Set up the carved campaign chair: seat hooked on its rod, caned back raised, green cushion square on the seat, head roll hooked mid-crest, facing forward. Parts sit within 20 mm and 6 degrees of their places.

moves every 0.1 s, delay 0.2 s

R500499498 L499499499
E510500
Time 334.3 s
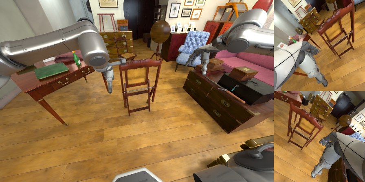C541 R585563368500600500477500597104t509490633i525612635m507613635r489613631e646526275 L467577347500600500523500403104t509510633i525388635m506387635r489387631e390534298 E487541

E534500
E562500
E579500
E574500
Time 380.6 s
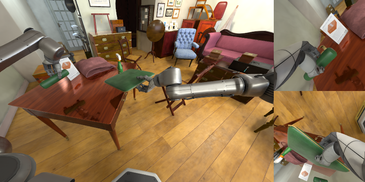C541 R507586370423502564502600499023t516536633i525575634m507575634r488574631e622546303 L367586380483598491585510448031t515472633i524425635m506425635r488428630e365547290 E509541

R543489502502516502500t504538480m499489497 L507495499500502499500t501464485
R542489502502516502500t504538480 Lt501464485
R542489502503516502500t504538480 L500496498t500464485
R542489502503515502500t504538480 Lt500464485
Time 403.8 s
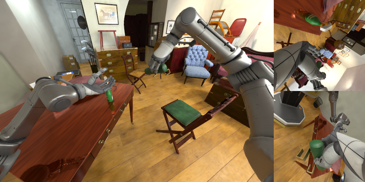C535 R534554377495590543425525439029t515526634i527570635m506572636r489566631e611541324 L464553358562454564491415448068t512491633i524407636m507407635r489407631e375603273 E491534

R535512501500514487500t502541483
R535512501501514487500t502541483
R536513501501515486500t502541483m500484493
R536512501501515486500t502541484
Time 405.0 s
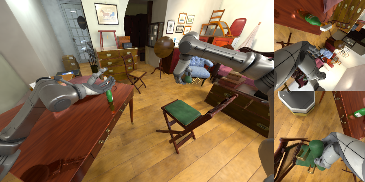C535 R584573380567570522430571488029t515526634i525570635m507572636r489566631e624537313 L464553358562455564491415448068t512491633i524407636m507407635r489407631e375603273 E491534

R536513502501514486500t501540484e499501501
R536514503501514487500t501540484e497502504
R537515503501514486500t501540484e496500504
R537514503501514486500t501540484
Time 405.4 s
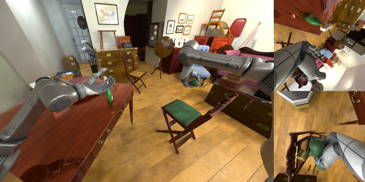C535 R600579381583555507445583501029t515526634i524570635m507572636r489566631e624537312 L464553358562455564491415448068t512491633i524407636m507407635r489407631e375603273 E491534

R537514503501514486500t500540484
R538514503501514486500t500540484
R538515503501514486500t500540484
R537515503500514486500t500540484
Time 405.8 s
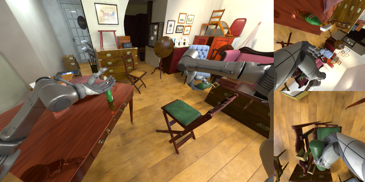C535 R617585382592538488463592512029t515526634i524570635m507572636r489566631e623539314 L464553358562455564491415448068t512491633i524407636m507407635r489407631e375603273 E491534

R535516501500513487500t500540484
R531519498501510489500t500540484
R524521492501507492500t500540484
R515521488t500540484e505508496
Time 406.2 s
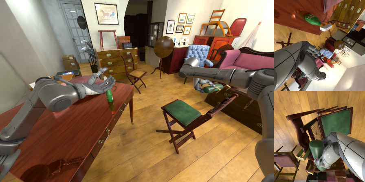C535 R633592383593521469484597517029t515526634i524570635m507572636r489566631e621545317 L464553358562455564491415449068t512491633i524407636m507407635r489407631e375603273 E491534

R507516488t499540484
R502506493t499540484
R500500497t499540484
Rt499540484
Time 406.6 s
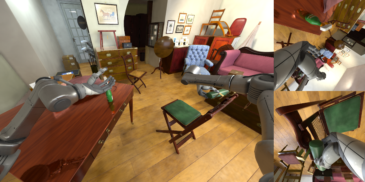C535 R640601379592515463492598519029t515526634i524570635m507572636r489566631e623549316 L464553357562455564491415448068t512491633i524407636m507407635r489407631e375603273 E491534

Rt499540484
Rt499540484
Rt499540484
R498495499t499540484
Rt498540484
Rt498540484
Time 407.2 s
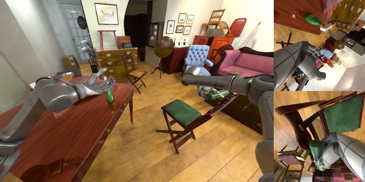C535 R641602379592515463491598519029t515526634i524570635m507572636r489566631e623549315 L464553358562455564491415448068t512491633i524407636m507407635r489407631e375603273 E491534

R499497499t498540484
Rt498540484
Rt498540484
R500499496500497499500t498540484
R502501492500493498500t498540484
R504503489499491498500t498540484
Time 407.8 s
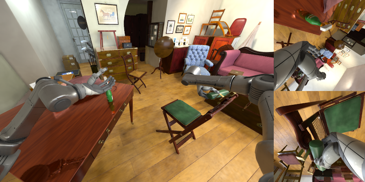C535 R641601379592515463491598519029t515526634i524570635m507572636r489566631e623549315 L464553358562455564491415448068t512491633i524407636m507407635r489407631e375603273 E491534

R505503488499491498500t497540484
R505504488500491498500t497540484m499483492
R505504487500492498500t497540484
R506505486500494499500t497540484i498477491
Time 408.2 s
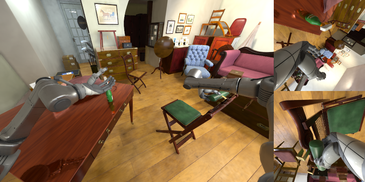C535 R642603376596513474491598516029t515526634i524570635m507572636r489566631e628548311 L464553358562455564491415448068t512491633i524407636m507407635r489407631e375603273 E491534

R506505487500497499500t497540484
R504507491t497540484
R501510496t497540484
R498512501t497540484
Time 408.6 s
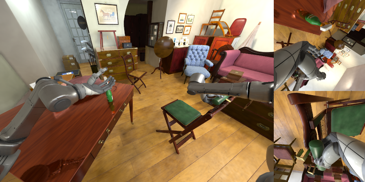C535 R645606372598512483491598515029t515526634i525570635m506571635r489566631e633547305 L464553358562455564491415448068t512491633i524407636m507407635r489407631e375603273 E491534

R497513502t497540484
R496514503t496540484
R497513502t496540484
R498508501t496540484
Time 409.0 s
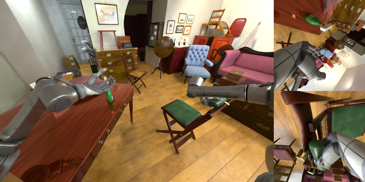C535 R645611372598511483491598515029t515526634i526570635m507572635r489566631e633550306 L464553358562455564491415448068t512491633i524407636m507407635r489407631e375603273 E491534

R498502500t496540484
Rt496540484
Rt496540484
Rt496540484
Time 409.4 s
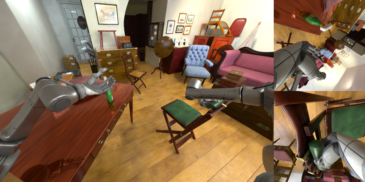C535 R645617373598511483491599515028t515526634i526570635m507571635r489566631e631553308 L464553358562455564491415448068t512491633i524407636m507407635r489407631e375603273 E491534

Rt496540484
Rt496540484
R499499500t496540484
Rt496540484
Rt496540484m499484493
Rt496540484
Rt496540484
Rt497527491i498486495m500489495r500497499
Rt499507499i499497499m500497499r500499500
R498499501t500499500i500501500m500501500r500501500
R498499501
R498499501r500501500
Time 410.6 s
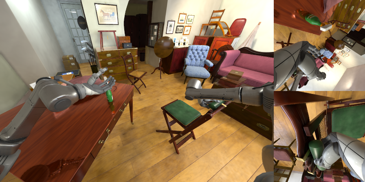C535 R645617373598511483491599515030t514525634i526570635m507572636r489566631e631553308 L464553358562455564491415448068t512491633i524407636m507407635r489407631e375603273 E491534

R498500501t500501500i499500500m500500499r500501500
Rt500499499i499502499m500503499r500504500
R498500501t500498499i499507499m500506499r500511500
R494499503t499496500i499511500m499510500r500513500
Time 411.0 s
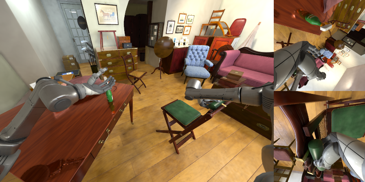C535 R645617373598511483492599515036t514521634i527573635m507574636r489568631e631553308 L464553358562455564491415448068t512491633i524407636m507407635r489407631e375603273 E491534

R482495509t499493500i499513500m500510500r500513500
R469491516t499492500i499511500m500510500r499512500
R459489521t499492500i500509500m500509500r499512500e472502527
R455486522t499493500i500508500m500509500r500511500
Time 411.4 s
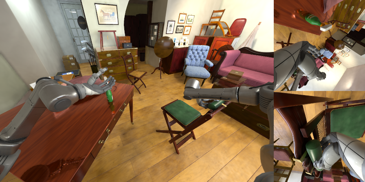C535 R641617375598511483491598515052t513516634i525585635m506584635r489582631e629554310 L464553358562455564491415448068t512491633i524407636m507407635r489407631e375603273 E491534

R454481519
R456478514i500502500r500503500e471495522
R463479509e474486518
R474483504e480481512
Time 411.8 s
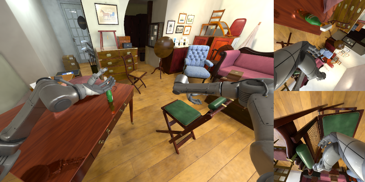C535 R624612384598511483491598515072t511507634i525595635m507595635r489596631e618554320 L464553358562455564491415448068t512491633i524407636m507407635r489407631e375603273 E491534

R487489501
hold
hold
hold
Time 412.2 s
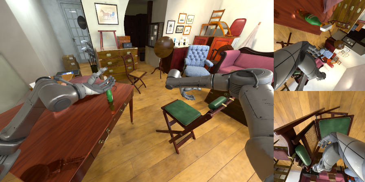C535 R612605386598511483492598515074t511506634i525596635m507596635r489597631e611547325 L464553358561454564491415448068t512491633i524407636m507407635r489407631e375603273 E491534

hold
hold
R501500499
hold
hold
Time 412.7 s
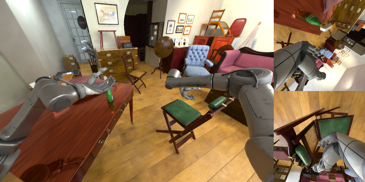C535 R612605386598511483491598515074t511506634i525596635m507596635r489597631e611547325 L464553358562454564491415448068t512491633i524407636m507407635r489407631e375603273 E491534

hold
hold
hold
hold
